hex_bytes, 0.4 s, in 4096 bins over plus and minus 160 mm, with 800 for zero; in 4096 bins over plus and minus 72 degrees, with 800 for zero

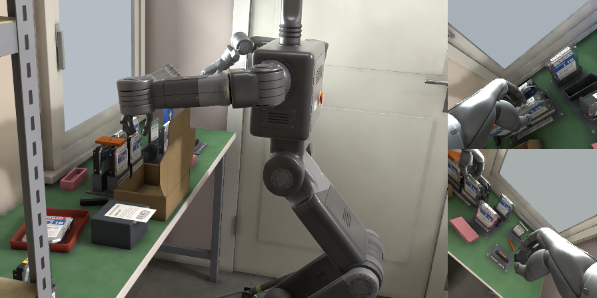R -25 460 1940, 0 100 0, -100 0 6, 26, tips 15 28 124, 21 68 125, 4 69 125, -13 64 122, -27 66 110. L -256 529 1646, -3 100 2, 97 3 -22, 24, tips 16 -26 125, 21 -65 125, 4 -66 125, -13 -68 122, -28 -70 109. Base. Camera 1452, 2 33 94, 100 -5 0

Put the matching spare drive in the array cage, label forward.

8027FD802800800800E398008008008008008008008008008008008008008008008098027D68008008009567F58377F680879B7F380B79D7FE8007C18008047B980D800800800
